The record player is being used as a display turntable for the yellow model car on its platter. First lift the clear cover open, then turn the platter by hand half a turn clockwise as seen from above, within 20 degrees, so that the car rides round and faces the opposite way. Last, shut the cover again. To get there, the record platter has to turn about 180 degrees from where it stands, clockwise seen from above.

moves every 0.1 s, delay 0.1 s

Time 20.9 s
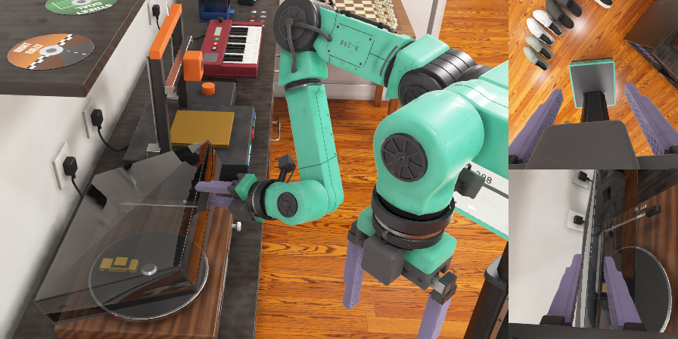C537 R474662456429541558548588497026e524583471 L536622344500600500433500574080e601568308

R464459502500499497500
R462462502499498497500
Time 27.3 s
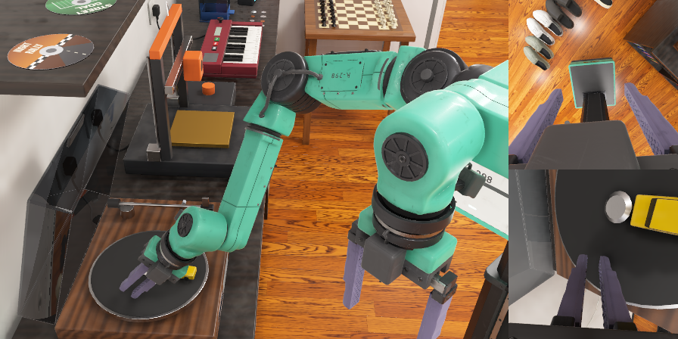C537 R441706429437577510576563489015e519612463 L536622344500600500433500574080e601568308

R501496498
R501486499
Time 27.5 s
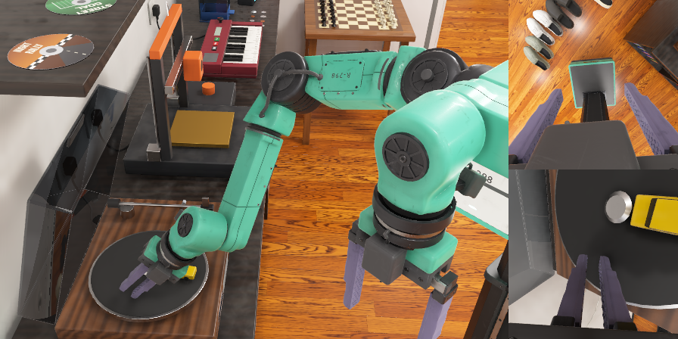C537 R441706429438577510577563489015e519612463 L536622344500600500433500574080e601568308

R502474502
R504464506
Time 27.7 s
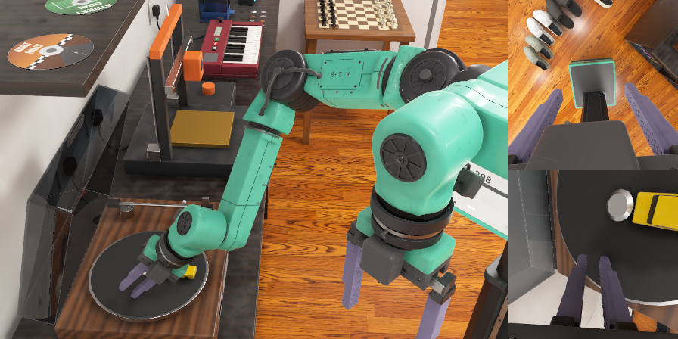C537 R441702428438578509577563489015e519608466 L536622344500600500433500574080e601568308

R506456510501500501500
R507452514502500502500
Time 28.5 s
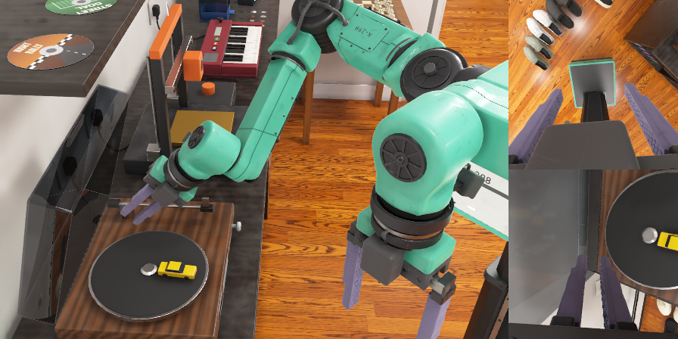C537 R445663442433573514572568491015e535586481 L536622344500600500433500574080e601568308

R497453522504502504500
R492454521504502504500
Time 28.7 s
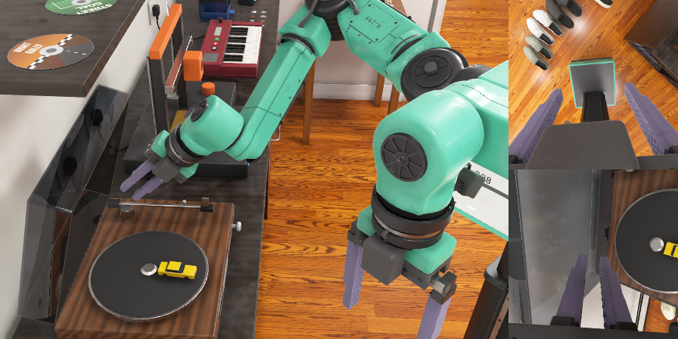C537 R445653447431570517570571493015e539582483 L536622344500600500433500574080e601568308

R487455520504501505500
R479459518504501505500
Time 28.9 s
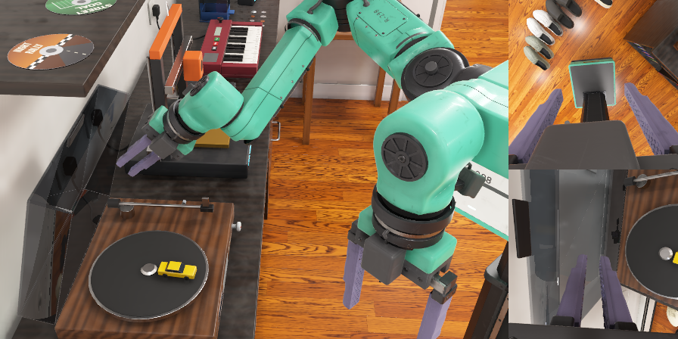C537 R442643452429568519568573494015e542580483 L536622344500600500433500574080e601568308

R470466515504502505500
R468477510503502504500
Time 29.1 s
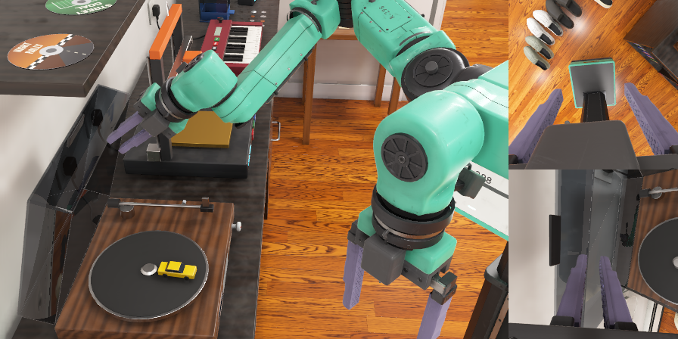C537 R437634456427564522565576495015e540581483 L536622344500600500433500574080e601568308

R472489506502501502500
R482497502
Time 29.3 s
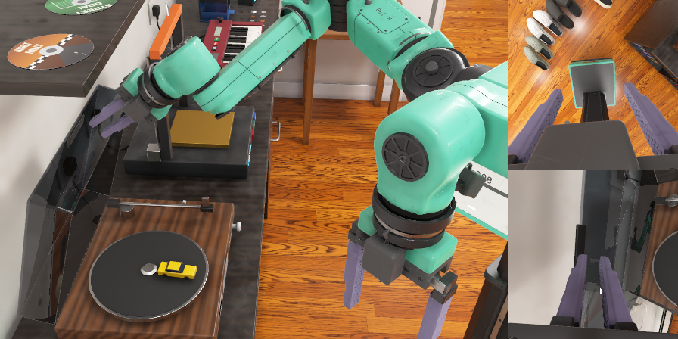C537 R429631457426563524564577496015e536583481 L536622344500600500433500574080e601568308

R493499500
hold
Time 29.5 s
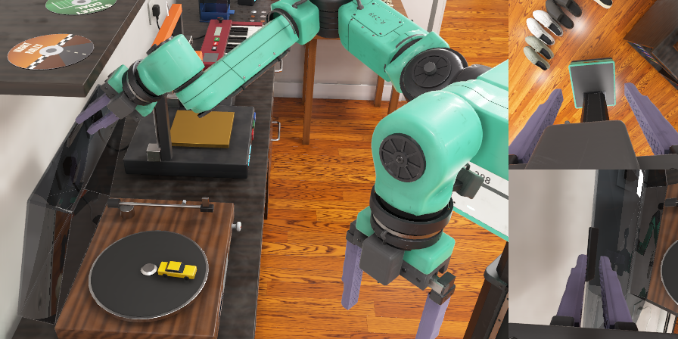C537 R425631458426563524564577496015e534584480 L536622344500600500433500574080e601568308

R503498500
hold
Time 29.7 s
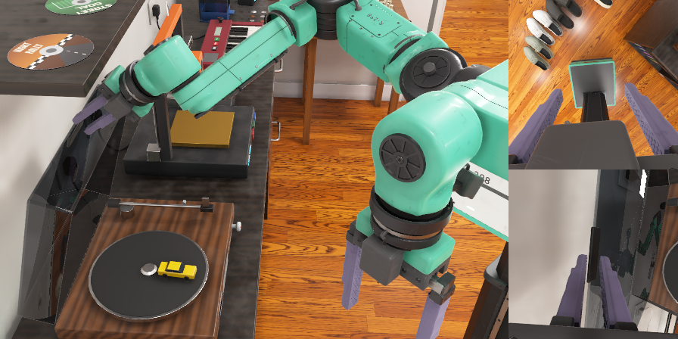C537 R426631458426562524563577496015e535584480 L536622344500600500433500574080e601568308

hold
R494504501500500501500
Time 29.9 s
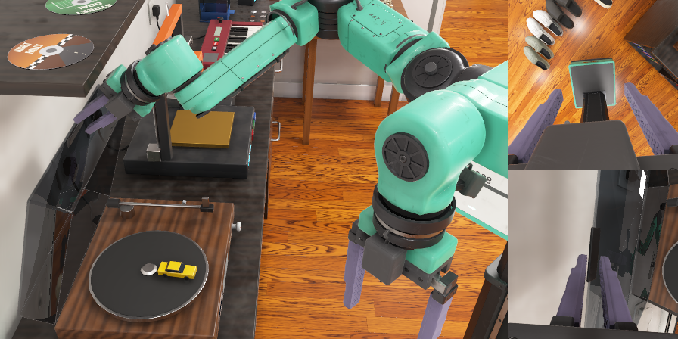C537 R426630458426562524563577496015e535584480 L536622344500600500433500574080e601568308

R489507502
R490507502
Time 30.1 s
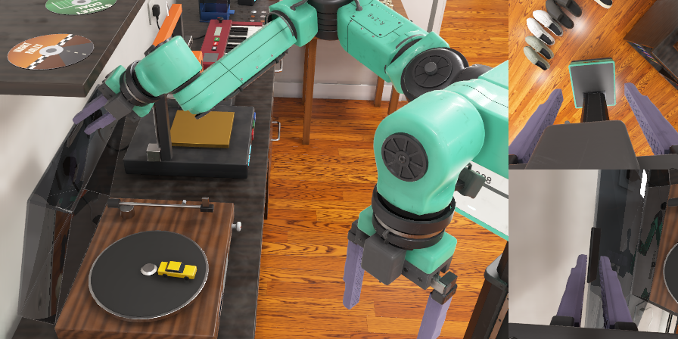C537 R424632458425562524563578496015e533585479 L536622344500600500433500574080e601568308

R495505502
R505503500501500501500
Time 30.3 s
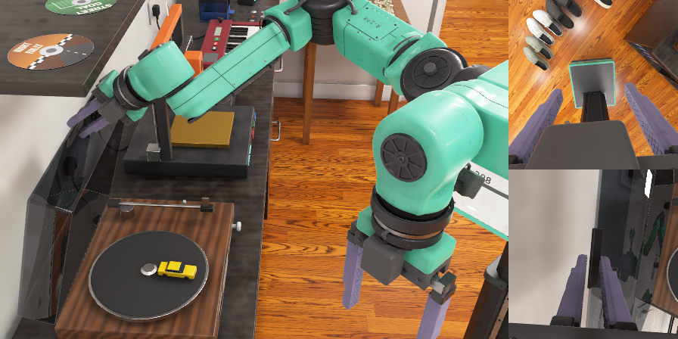C537 R421634459425562524563578496015e532586479 L536622344500600500433500574080e601568308

R516502499501501501500
R529506498501502502500
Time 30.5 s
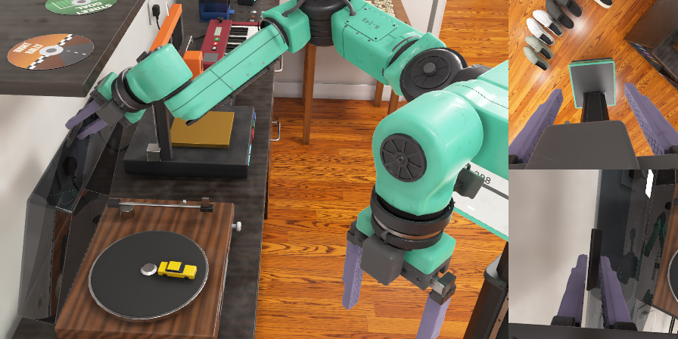C537 R423634458425561525562578497015e533585480 L536622344500600500433500574080e601568308

R539510498502502503500
R546515498502503503500e520490509
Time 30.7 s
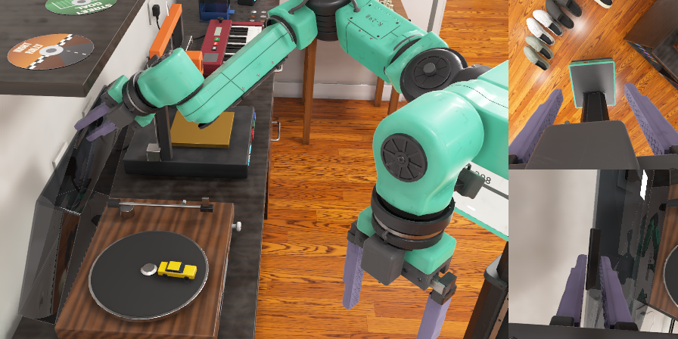C537 R429635458424559527560580497016e538582482 L536622344500600500433500574080e601568308

R548519497502503503500
R547523497502502503500
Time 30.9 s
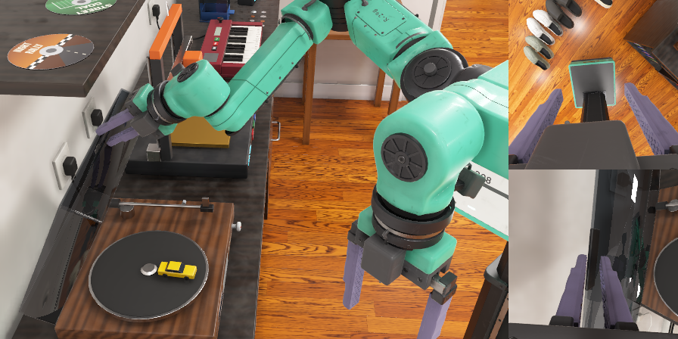C537 R440638457422556530557582497016e542580483 L536622344500600500433500574080e601568308

R545527498501501503500
R543530498500501503500
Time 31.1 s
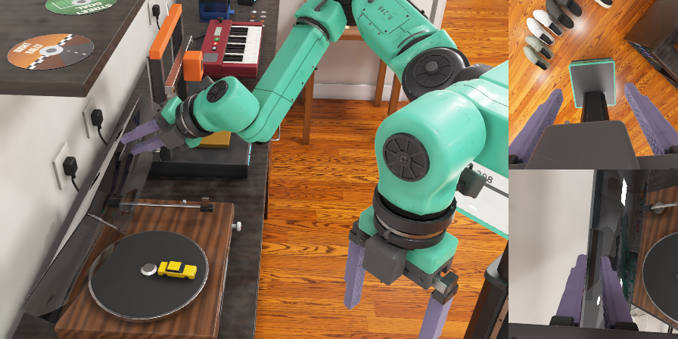C537 R450643457421552531555584498016e545578484 L536622344500600500433500574080e601568308

R542532498500500503500
R540534498500499503500
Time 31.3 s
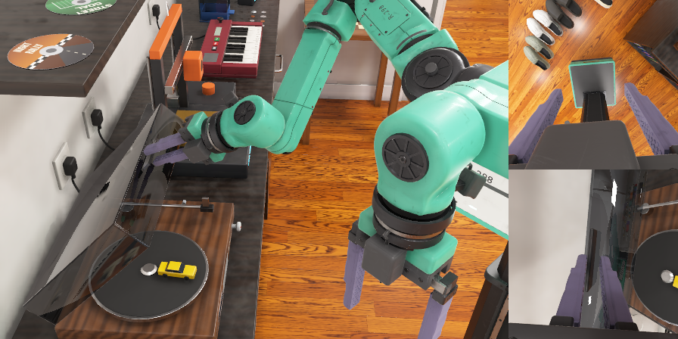C537 R459650456419550532552585497016e545578484 L536622344500600500433500574080e601568308

R538536498499498503500
R535538498498497503500
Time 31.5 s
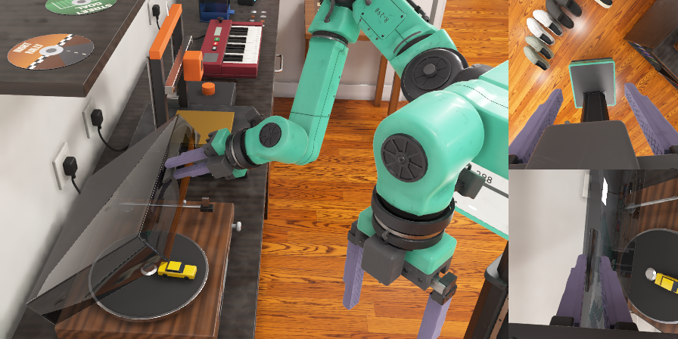C537 R467657456418548531549587498016e543579484 L536622344500600500433500574080e601568308

R533540498498497503500
R530543499498496503500
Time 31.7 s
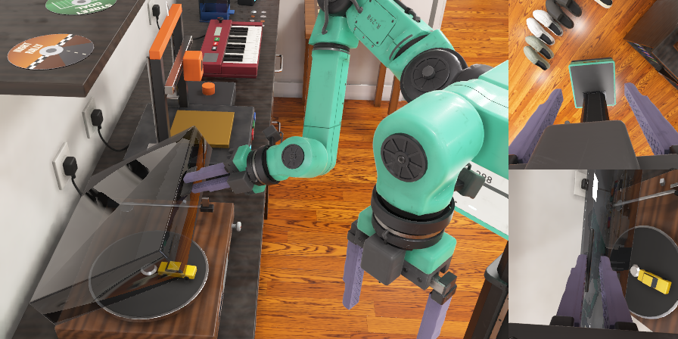C537 R474666456416546528547588498016e538583482 L536622344500600500433500574080e601568308

R526544499498495503500
R522544499497494504500
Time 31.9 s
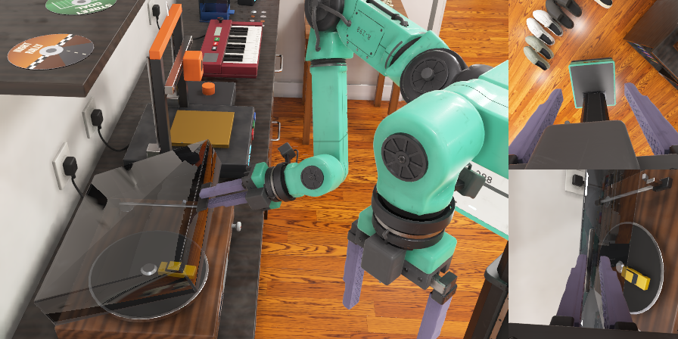C537 R480675455413544524545589498016e533590480 L536622344500600500433500574080e601568308

R519543499497494503500
R515537499498495502500
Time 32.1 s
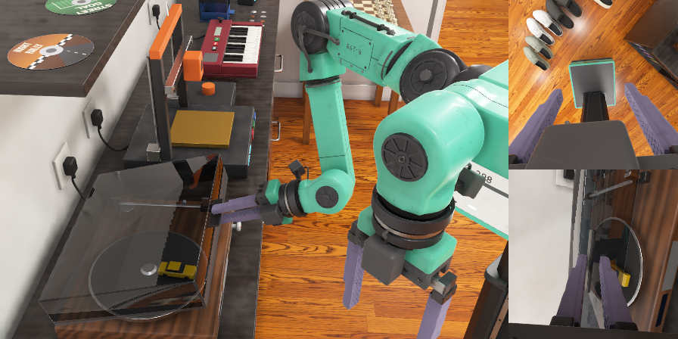C537 R485685455411541519541591498016e528599476 L536622344500600500433500574080e601568308

R511528499498496502500
R508519500498497501500
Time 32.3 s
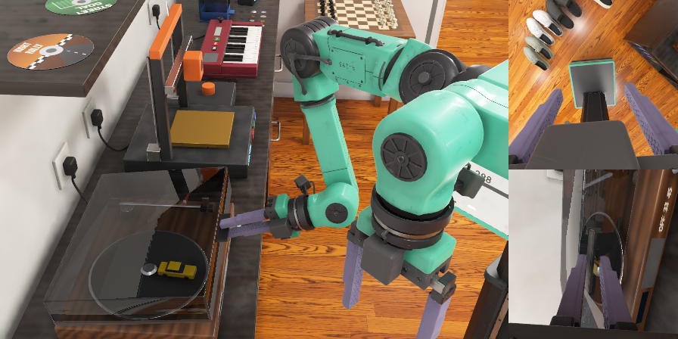C537 R487693455409540514540592498016e526606473 L536622344500600500433500574080e601568308

R505512500499498500500
R503508500
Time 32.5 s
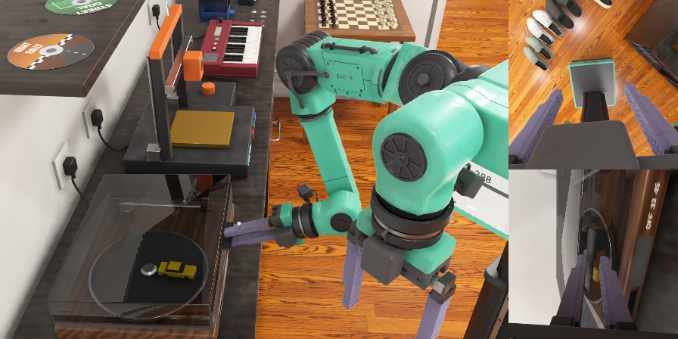C537 R488697455409539512539592498016e525608472 L536622344500600500433500574080e601568308

R502505500500499500500
R502503500
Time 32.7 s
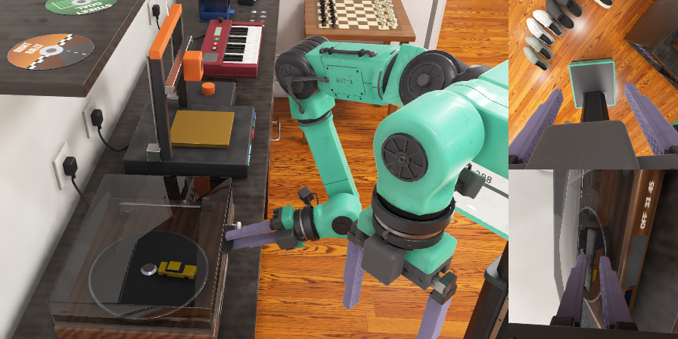C537 R489698455409539511539592498016e525610471 L536622344500600500433500574080e601568308

R502502500
R502502500
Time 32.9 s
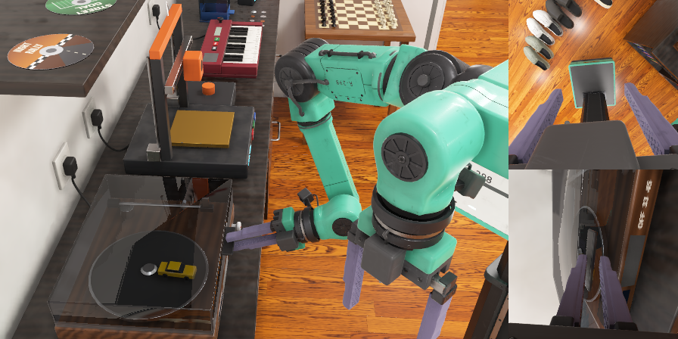C537 R489699455408539511539592498016e525610471 L536622344500600500433500574080e601568308

R502502500
hold
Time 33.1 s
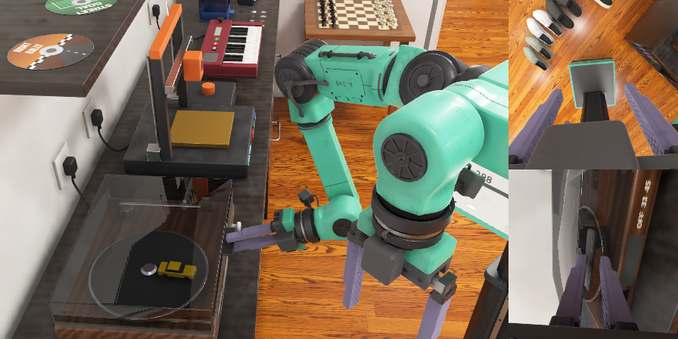C537 R489699455408538511538592498017e525611471 L536622344500600500433500574080e601568308

hold
R513496499500500499540
